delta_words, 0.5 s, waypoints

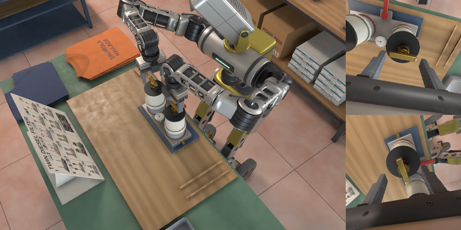R -104 1003 879, 0 100 0, 90 0 44, 68. L -16 1002 746, 0 100 -1, 55 -1 -84, 68. Base. Camera 1262, -2 82 57, 100 2 0

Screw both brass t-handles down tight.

R down 15 cw 23 L down 12 ccw 44 B500500500
